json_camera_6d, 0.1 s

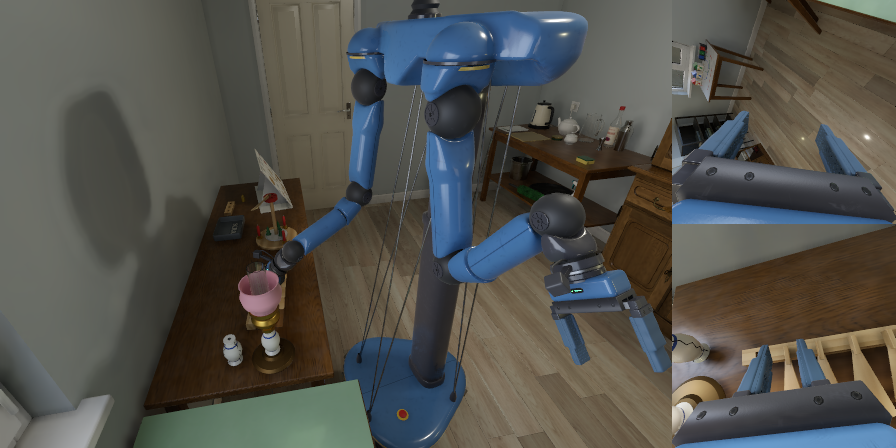R -290 247 1208, -65 69 33, -8 -50 86, 36. L 417 198 494, 28 94 -18, -37 28 88, 94. Base. Camera 1668, -5 -86 -50
{"right": {"position": [-0.290, 0.247, 1.208], "rotation": [-0.758, -0.531, -0.379, -0.082, -0.499, 0.863], "gripper": 0.036}, "left": {"position": [0.417, 0.198, 0.494], "rotation": [-0.886, 0.176, -0.429, -0.373, 0.281, 0.885], "gripper": 0.094}, "base": [0.000, 0.000, 0.000]}

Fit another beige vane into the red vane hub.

{"right": {"position": [-0.295, 0.266, 1.220], "rotation": [-0.759, -0.531, -0.378, -0.081, -0.498, 0.863], "gripper": 0.022}, "left": {"position": [0.416, 0.198, 0.494], "rotation": [-0.886, 0.176, -0.429, -0.372, 0.281, 0.885], "gripper": 0.094}, "base": [0.000, 0.000, 0.000]}
